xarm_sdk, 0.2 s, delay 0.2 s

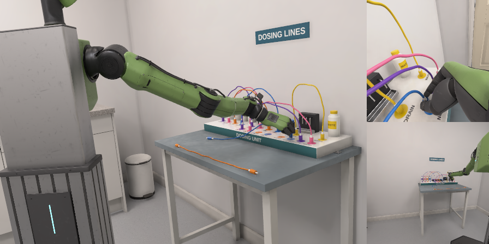R 374 -811 881, 46 -55 -69, -77 -64 -1, 3, tips 15 33 125, 16 58 127, 7 43 74, -10 41 66. Base. Camera -946 -472 1220, 98 9 -19, 7 -99 -9
arm.set_servo_cartesian([374.4, -810.7, 881.5, -179.2, -46.2, -51.2])
arm.set_gripper_position(27)
arm.move_thumb(14.9, 32.6, 124.7)
arm.move_index(15.8, 58.0, 127.0)
arm.move_middle(6.5, 43.3, 73.8)
arm.move_ring(-10.3, 40.5, 65.9)
base.move(0.0, 0.0, 0.0)

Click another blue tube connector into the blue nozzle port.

arm.set_servo_cartesian([374.0, -810.1, 880.5, -179.2, -46.1, -51.2])
arm.set_gripper_position(0)
arm.move_thumb(17.4, 56.7, 114.7)
arm.move_index(19.7, 35.3, 115.9)
arm.move_middle(6.5, 43.4, 69.9)
arm.move_ring(-10.3, 40.6, 61.9)
